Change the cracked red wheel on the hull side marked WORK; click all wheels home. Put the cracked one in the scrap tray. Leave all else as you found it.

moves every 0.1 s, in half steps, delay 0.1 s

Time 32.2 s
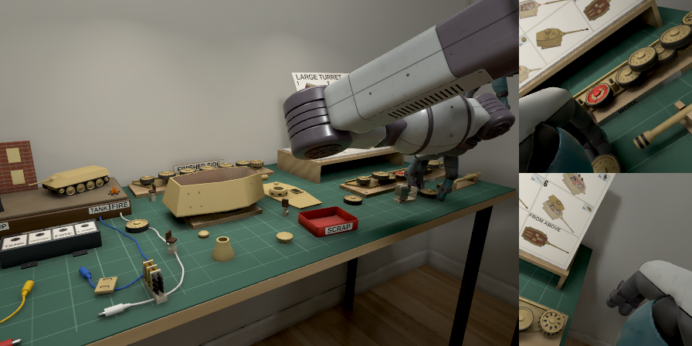C516 R680526528500600500463500593119t521486652i530630654m506630655e791513467 L621577476500600500554500416041t522473653i530412654m506412654e529521411

hold
L500502500t502485497i500510498m500505499
L500504500t499500500i500501500m500501500
Lt500501500i500499500m500499500
L500506500
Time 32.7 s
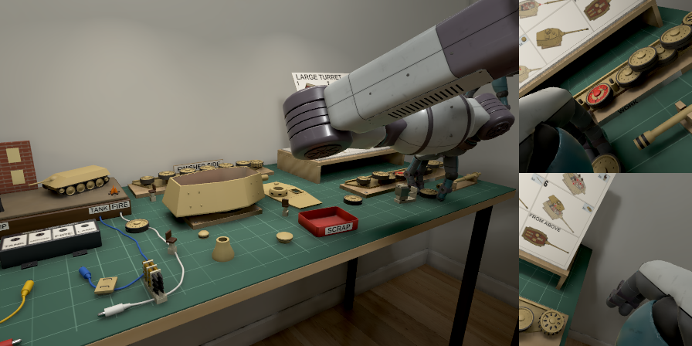C516 R680526528500600500463500593119t521486652i530630654m506630655e791513467 L621577476500600500555500416044t521474653i530410655m505411654e529521411

Lt500501500i500499500m500499500
L500508500m500499500
Lt500506500i500495500m500495500
L502506499t500509500i500491500m501492500
L502498499t500510501i499490500m501491500
L500486500t500510501i499491500m501493500
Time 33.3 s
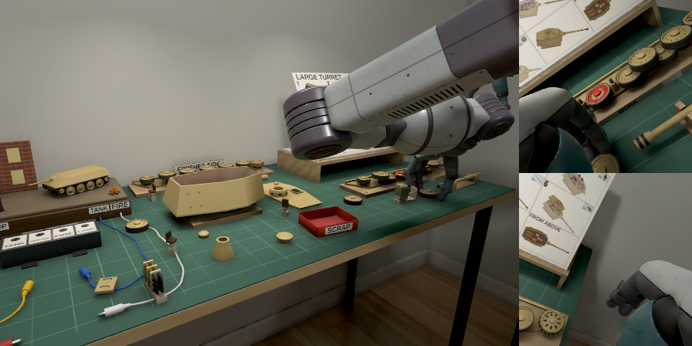C516 R680526528500600500463500593119t521486652i530630654m506630655e791513467 L621577476500600500555500416050t521476653i530407654m506406654e529521411

L498472501t500504500i500496500m500497500
L498460501t500499500i500502500m500501500e496480510
L499442507t500497500i501504500m499503500e497472519
L494428522t500497500e497464523
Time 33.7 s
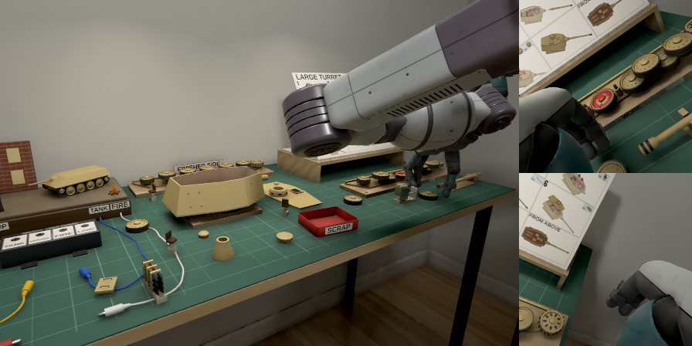C516 R680526528500600500463500593119t521486652i530630654m506630655e791513467 L621572476500600500555500416065t521485653i529399654m506400654e529519412

L485438552i500502500e497464525
L476462579e499466524
L470484595e503472523
L470496599e506480519
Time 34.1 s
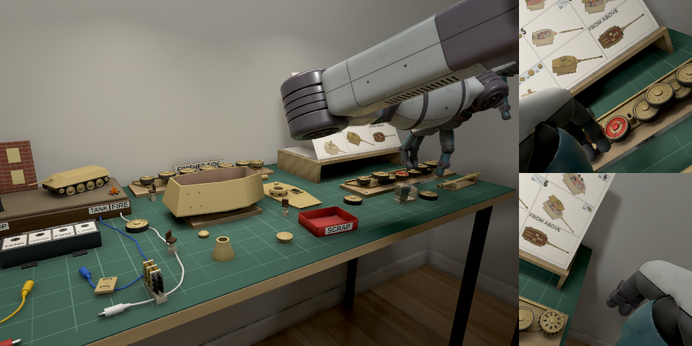C516 R680526528500600500463500593119t521486652i530630654m506630655e791513467 L618561486500600500554500416059t521482653i530403654m505403654e528512417

L472520589e508494514
L477538575e511504511
L485552547e509516501
L493554520e507522495
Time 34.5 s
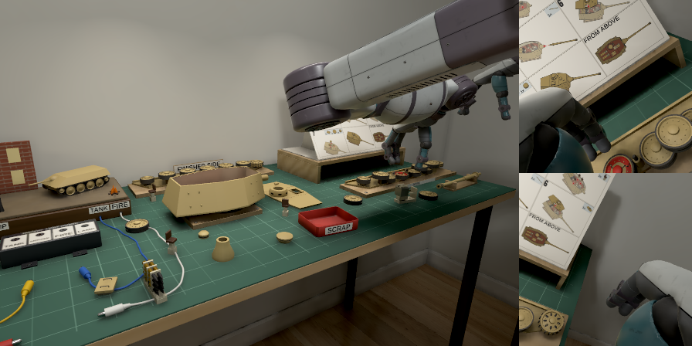C516 R680526528500600500463500593119t521486652i530630654m506630655e791513467 L613563504500600499555499416059t521482653i530403654m505403654e530510421

L497548503e505520491
L499534498
L500514500
hold
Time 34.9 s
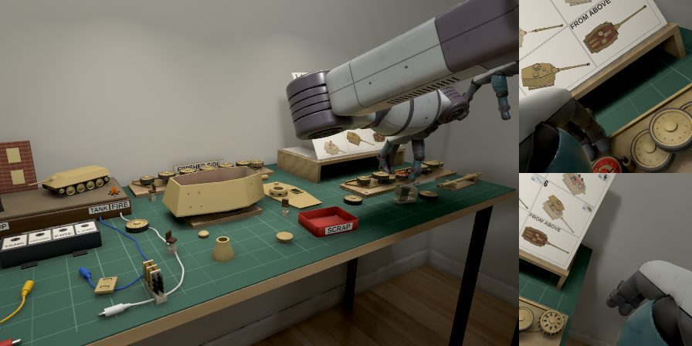C516 R680526528500600500463500593119t521486652i530630654m506630655e791513467 L612572507500600499555500416059t521482653i530403654m505403654e531514420

hold
hold
L499506498t500497500i500503500m500503500
L499508498t500494500i500506500m500507500
Lt500490500i500510500m500510500
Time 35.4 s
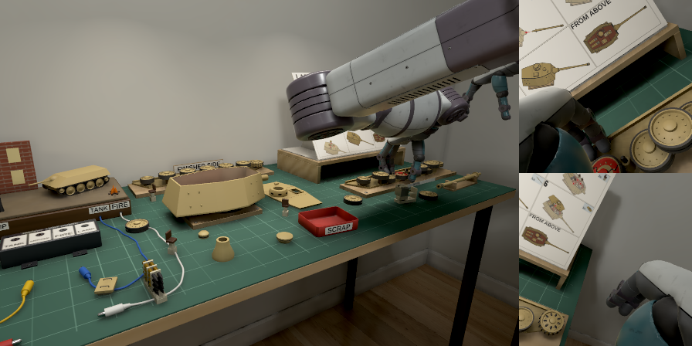C516 R680526528500600500463500593119t521486652i530630654m506630655e791513467 L612573507500600501555501416058t521481653i530403654m505403654e531514419

Lt500489500i500512500m500511500
L501508497t500502500i500512500m500505500
Li500505500m501500500
Lt500494499m501502500
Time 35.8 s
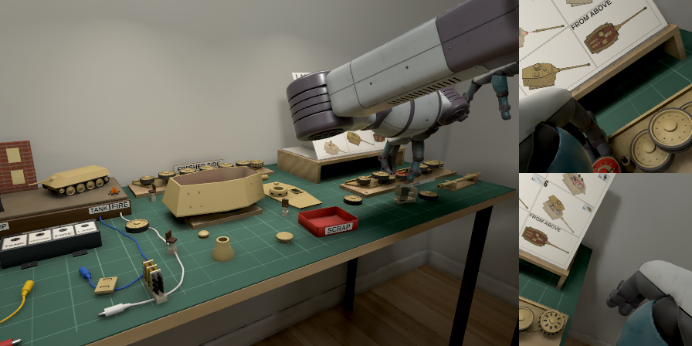C516 R680526528500600500463500593119t521486652i530630654m506630655e791513467 L612573507500600501555501416045t521477654i530411655m505413655e531514419

L501508497t501481497i500509498m500505499
L501502497t502470494i500516496m500509497
L501494497t502469492i500519494m500510496
L500486500t502470492i500520494m501512496
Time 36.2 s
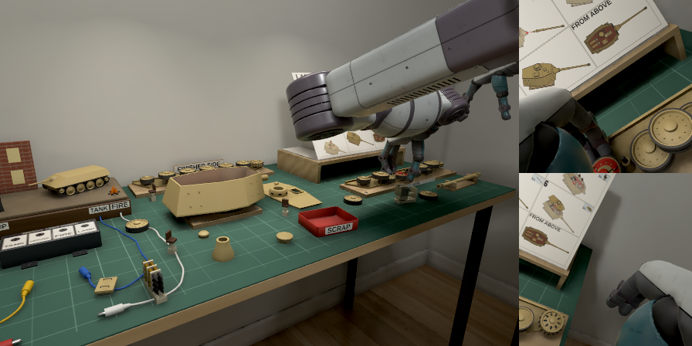C516 R680526528500600500463500593119t521486652i530630654m506630655e791513467 L612573507500600501555501416042t522475653i530412655m506413655e531514419

L500476500
L500464500i499520495
L499464498t502470492i499519495
L496466495e493480505
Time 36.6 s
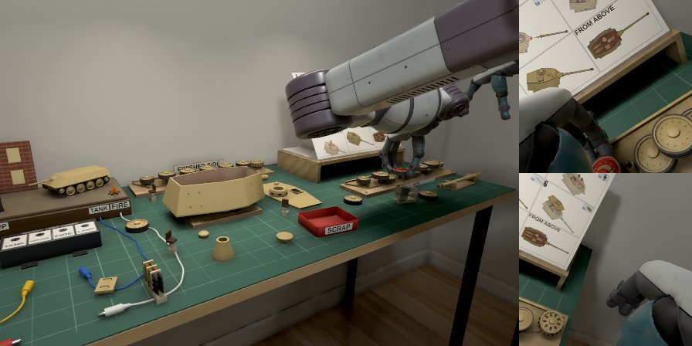C516 R680526528500600500463500593119t521486652i530630654m506630655e791513467 L612568507500600500555500416041t521475653i530413654m506414654e531513420

L490464491e487476499
L465466469500498500500e467478473
L438476445500494500500e448482442
L416486429500486500500e440486423
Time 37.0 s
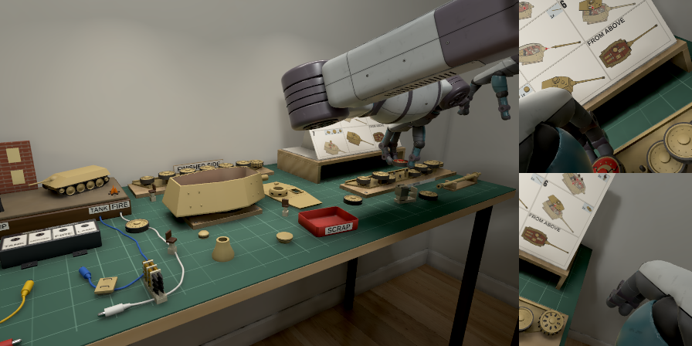C516 R681526528500600500463500593119t521486652i530630654m506630655e792513467 L609561504500600500555500416041t521475653i530413654m506414654e527509418

L412494424499478498500e445490419
L412502424497472499500e451494419
L412502424498468501500e456494421
L414502423498464501500e461492421
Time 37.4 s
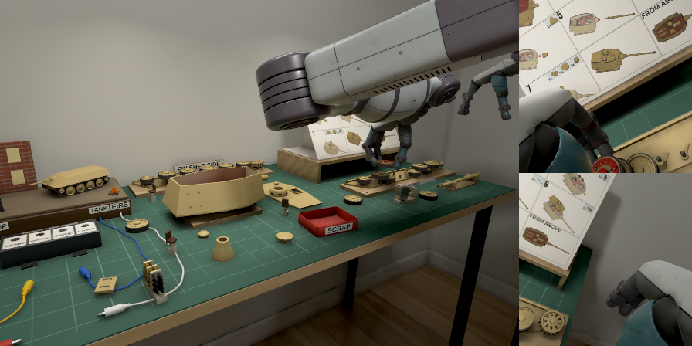C516 R680526528500600500463500593119t521486652i530630654m506630655e792513467 L591559489501600501566500425041t521475653i530413654m506414654e515506402

L417502420498462501500e466494423
L418500417498460501500e468490422
L421504414498460501500e472490421
L424502410498460501500e473486418
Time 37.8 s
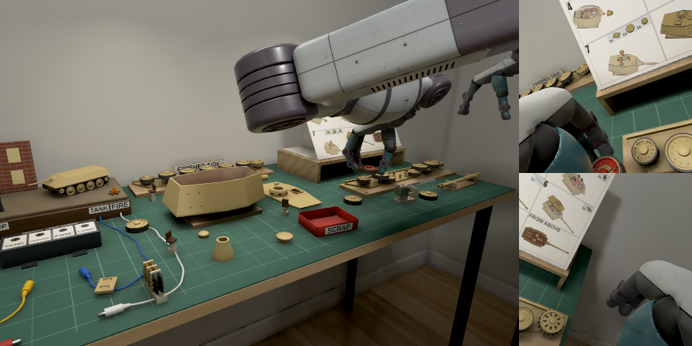C516 R680526528500600500463500593119t521486652i530630654m506630655e792513467 L574559473501600501583500444041t521475653i530413654m506414654e508505385

L429502408498458501500t504470492e475486419
L432502405498458501500e479484418
L434502404498460501500e481478417
L435504401498462501500e483472412
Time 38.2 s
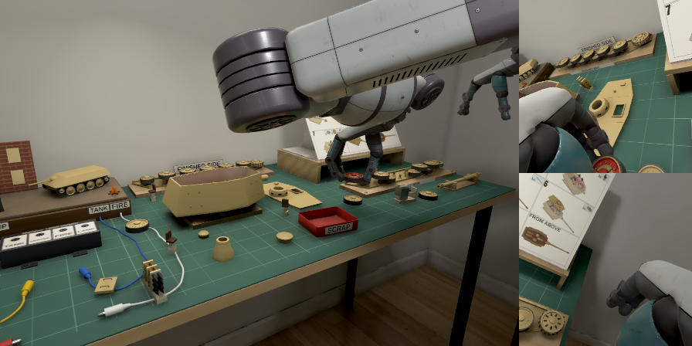C516 R680526528500600500463500593119t521486652i530630654m506630655e792513467 L559559454500600501595500470041t522475653i530413654m506414654e502501367

L436506403498464501500e486468408
L439516406498466501500e488464410
L442530413498470501500
L459546439498476501500
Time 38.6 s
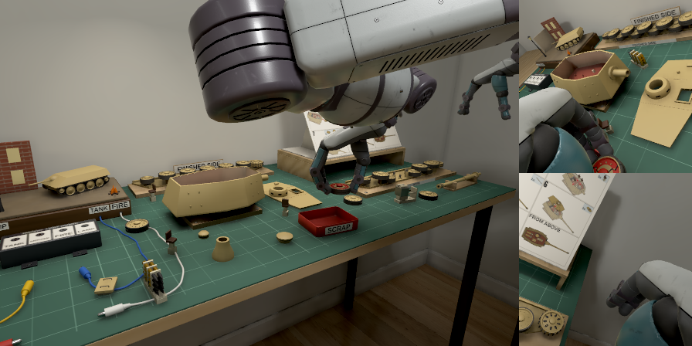C516 R680526528500600500463500593119t521486652i530630654m506630655e792513467 L546561434500600501600500495041t522474653i530413654m506414654e499494348

L477558466497484499500
L494554490498492501500
L497536499
L501518502
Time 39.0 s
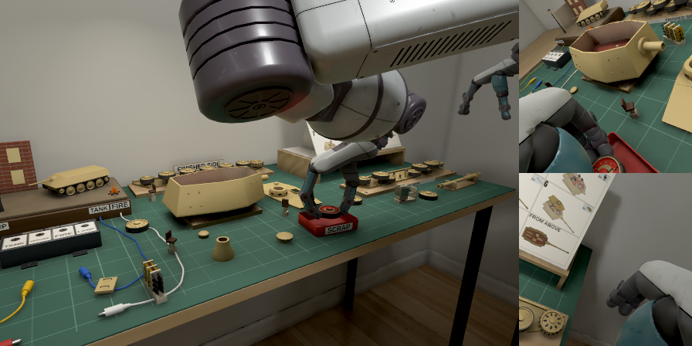C516 R680526528500600500463500593119t521486652i530630654m506630655e792513467 L541571425500600500600500508041t522474653i530413654m506414654e499494340

L500504500500500500500
hold
L500500500
Lt502477495i499514497m500509498
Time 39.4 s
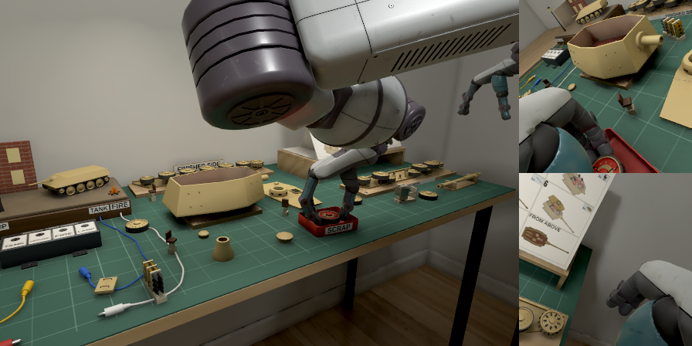C516 R680526528500600500463500593119t521486652i530630654m506630655e791513467 L541573425500600500600500508041t522474653i530413654m506414654e500495341

L500504500t501492499i500505499m500503499
L500508500t500501500i500499500m500499500
L500510500
L500510500i500499500m500499500
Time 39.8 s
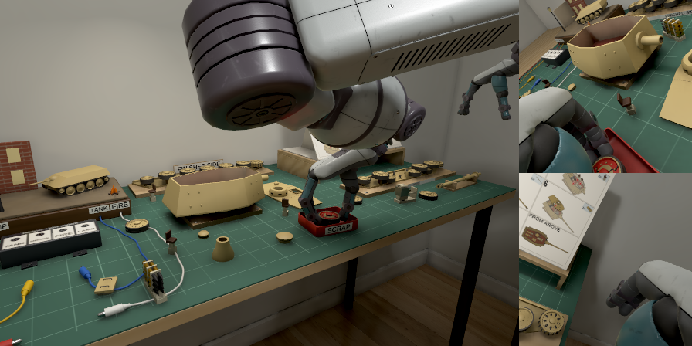C516 R680526528500600500463500593119t521486652i530630654m506630655e791513467 L541573425499600500600501508043t522476654i530412654m506413654e500495341

Lt500500499i500499500m500498500
Lt500502500i500497500m500496500
Lt500503500i500496500m501495501
Lt500503500i500498500m501494501
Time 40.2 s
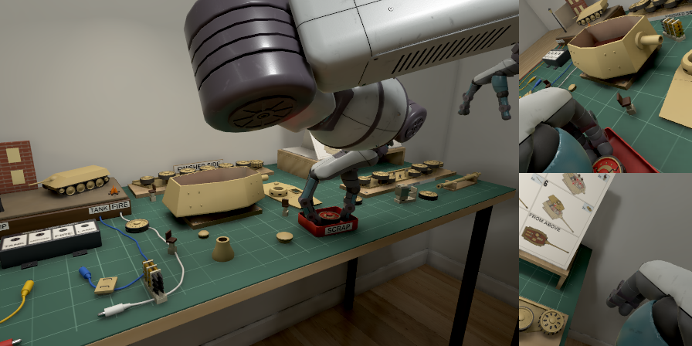C516 R681526528500600500463500593119t521486652i530630654m506630655e791513467 L541573425498600500600502508047t522478653i530410654m506412654e500496341

L497502499t500501500m501494501
L498492501
L498478501m500496501
L500462500t500499500
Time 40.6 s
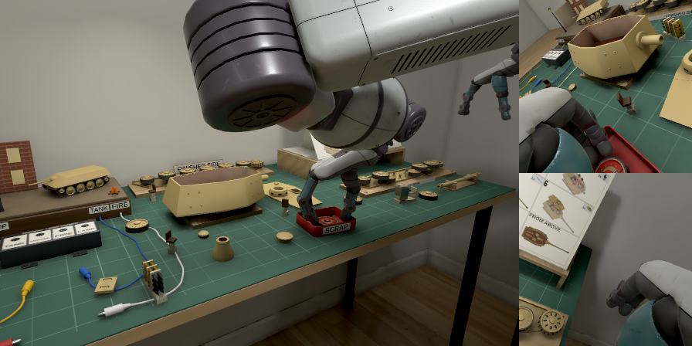C516 R680526528500600500463500593119t521486652i530630654m506630655e791513467 L541573425499600500600501508053t522480653i530408655m507407654e500496341

L499456498t500498500i500499500m499501500
L494456496t500498500
L465460484
L431466468500502500500
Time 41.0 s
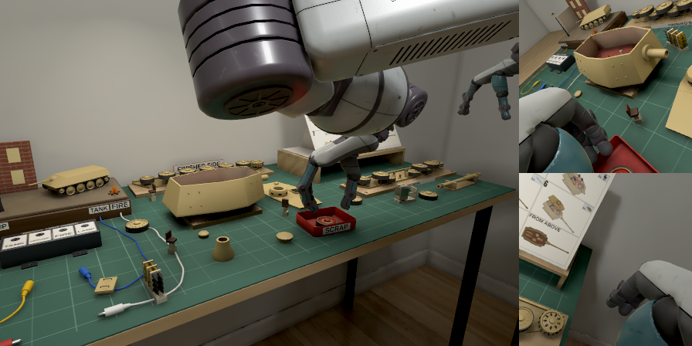C516 R680526528500600500463500593119t521486652i530630654m506630655e791513467 L540565425500600500600500508052t522479653i530408655m506406655e499492339

L406478457500508500500t500499500
L398488452500516500500
L395496450500522500500
L396498452502524499500
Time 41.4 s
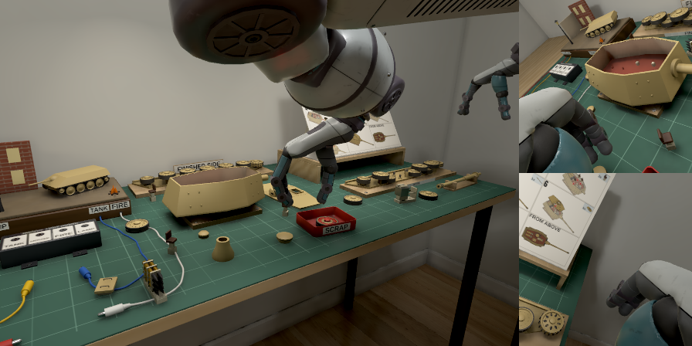C516 R680526528500600500463500593119t521486652i530630654m506630655e792513467 L524560417500600499600500503051t522478653i530407655m506407655e500476321

L396500452502526499500e535408401
L395500450503528501500e540414408
L392500449503530501500i499500500e542424420
L392500449500532500500
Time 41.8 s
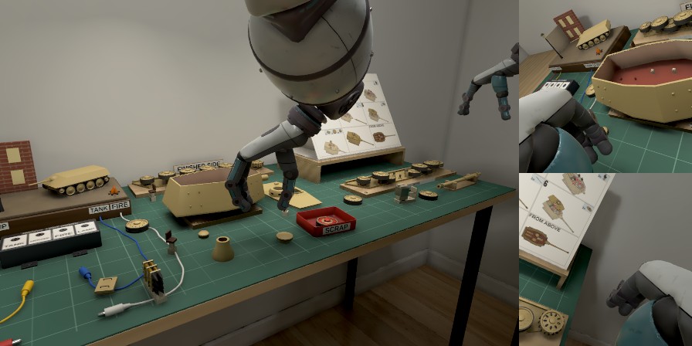C516 R680526528500600500463500593119t521486652i530630654m506630655e792513467 L502560408500600500599500484051t522478653i530407655m506407655e506458301

L392500454500532500500
L393500460503532501500
L389502477503534501500
L387502495503534501500
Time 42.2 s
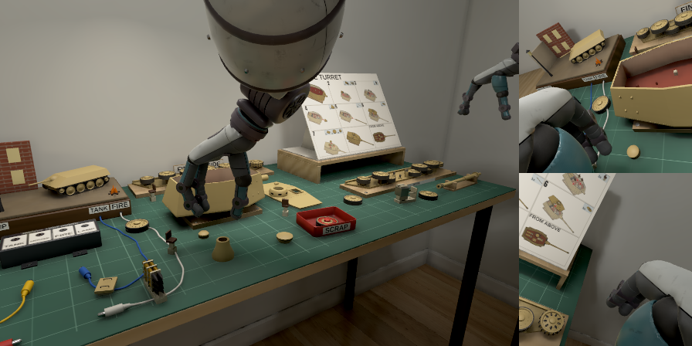C516 R680526528500600500463500593119t521486652i530630654m506630655e792513467 L481559398500600499593499463051t522478653i529407654m506407655e513445290

L389502520500532500500
L393502540500530500500
L402502560503528501500
L407502569503526501500
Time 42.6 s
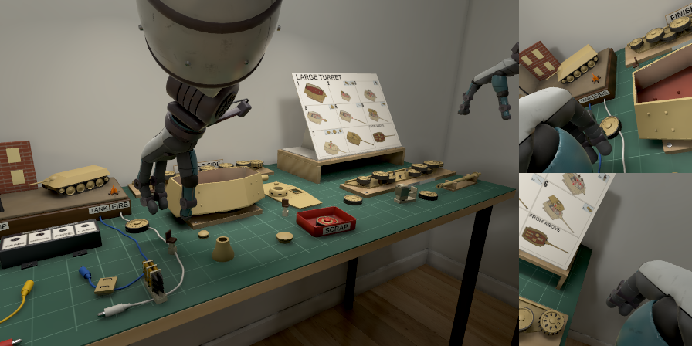C516 R680526528500600500463500593119t521486652i530630654m506630655e791513467 L458560401501600499581499442051t522478653i529407654m506407655e511445294

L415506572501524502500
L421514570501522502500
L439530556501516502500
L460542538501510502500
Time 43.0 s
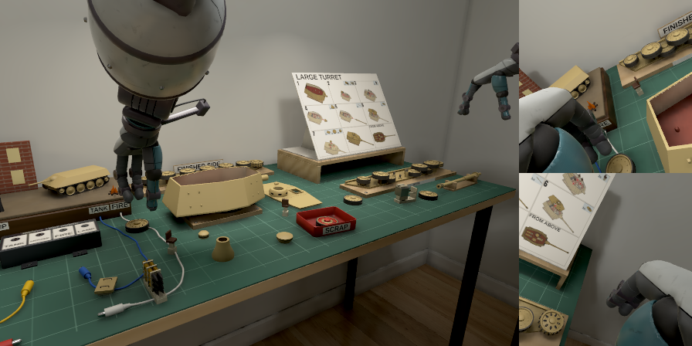C516 R680526528500600500463500593119t521486652i530630654m506630655e791513467 L440561415501600499570499428051t522478653i529407654m506407655e505457304

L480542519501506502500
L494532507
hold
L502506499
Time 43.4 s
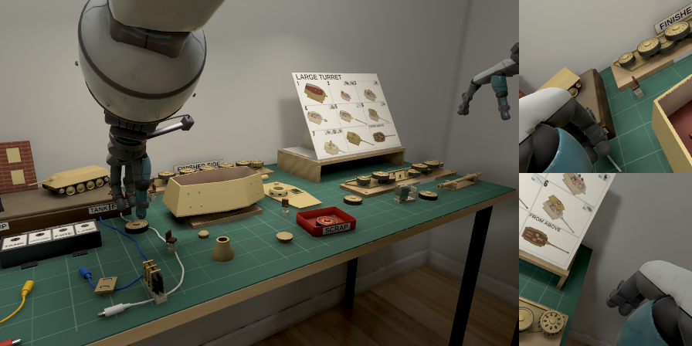C516 R680526528500600500463500593119t521486652i530630654m506630655e791513467 L434568420500600500566500425051t522478653i529407654m506407655e502466311

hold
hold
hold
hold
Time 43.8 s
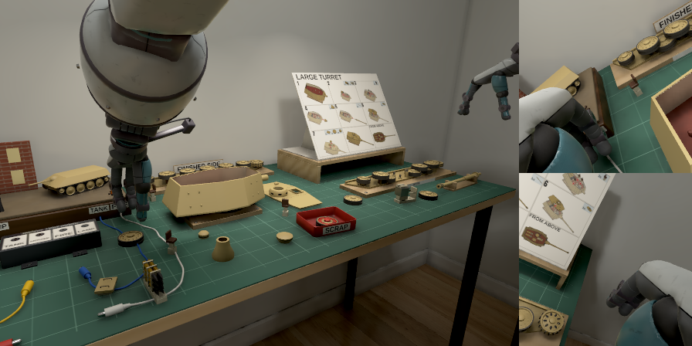C516 R680526528500600500463500593119t521486652i530630654m506630655e791513467 L434569420500600500566500425051t522478653i529407654m506407655e502466311

L503490492500502500500t499501500i500499500m500499500
L503480481500506500500t499504500i500496500m500496500
L506482456500510500500
L510492435500512500500
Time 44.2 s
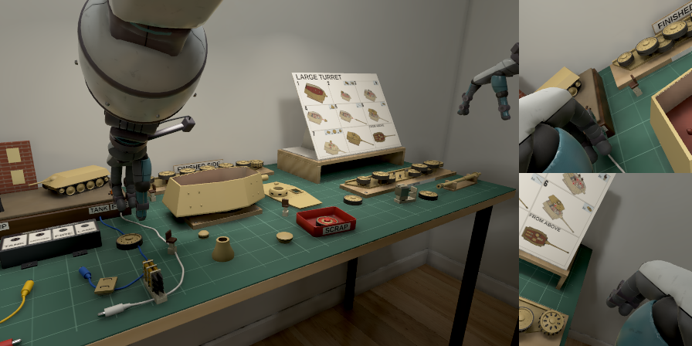C516 R680526528500600500463500593119t521486652i530630654m506630655e791513467 L435567419500600500565500424053t521479653i529406655m505405655e502464309

L510502431500512500500t500501500e517460463
L509508442502510499500
L505514465502510499500
L502520484499508498500
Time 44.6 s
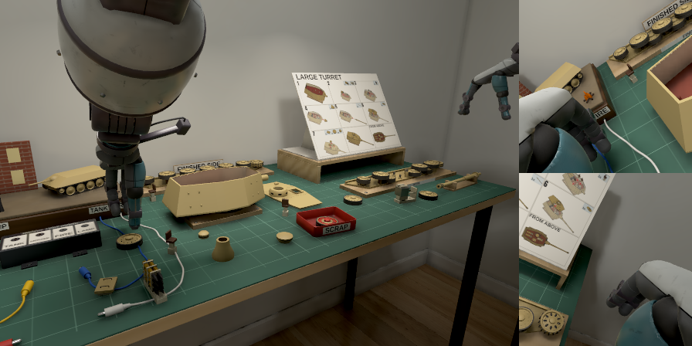C516 R680526528500600500463500593119t521486652i530630654m506630655e792513467 L437566406499600500558501419058t521481653i529403654m505403655e505456303

hold
L500506500
L500500500500502500500
hold
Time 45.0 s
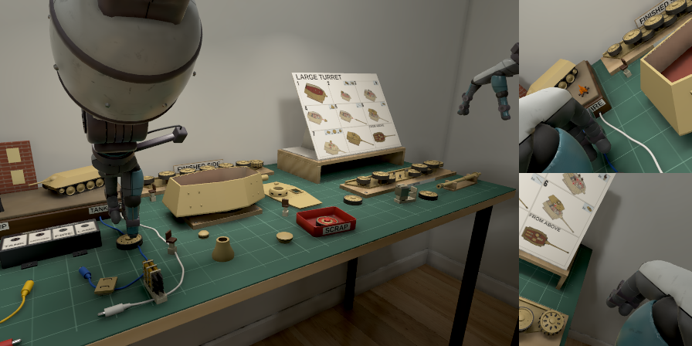C516 R680526528500600500463500593119t521486652i530630654m506630655e791513467 L437569404500600500555500417058t521481653i529403654m505403655e505456302

L500498500500500500500
L500500500
hold
L499502498
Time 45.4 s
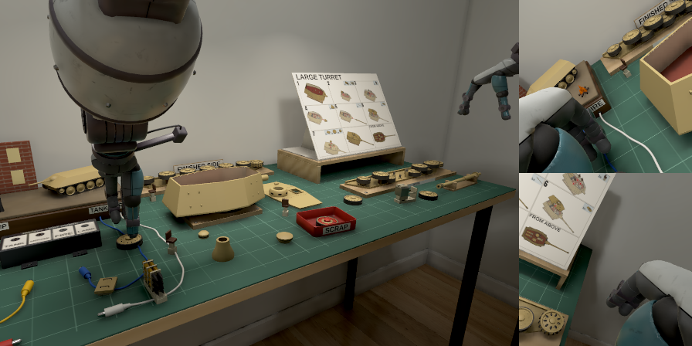C516 R680526528500600500463500593119t521486652i530630654m506630655e791513467 L437569404500600500555500416058t521481653i529403654m505403655e506456302

L505514491
L509526485
L510530487
L503526492
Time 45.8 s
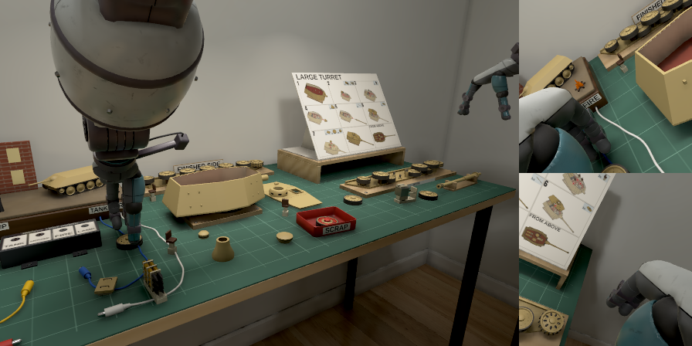C516 R680526528500600500463500593119t521486652i530630654m506630655e791513467 L438572402500600500555500416058t521481653i529403654m505403655e506456302

L501520497
L500516500
hold
hold
